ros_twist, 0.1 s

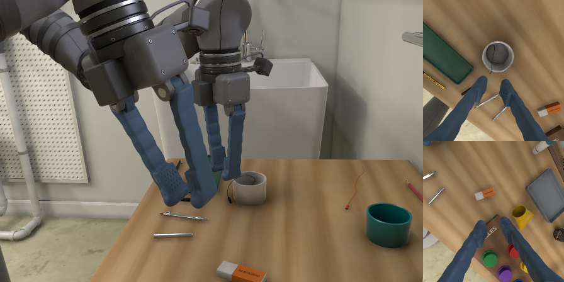R 532 -281 153, 30 -2 -95, 78 -57 26, 25. L 567 -53 75, 0 0 -100, 51 -86 0, 24. Camera 582 -636 338, -6 94 -35, 100 4 -5

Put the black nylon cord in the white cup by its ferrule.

right_twist: {linear: {x: 0.000, y: 0.000, z: 0.000}, angular: {x: 0.00, y: 0.00, z: 0.00}}
right_gripper: {position: 0.025}
left_twist: {linear: {x: -0.003, y: 0.010, z: -0.093}, angular: {x: 0.00, y: 0.00, z: -0.27}}
left_gripper: {position: 0.016}
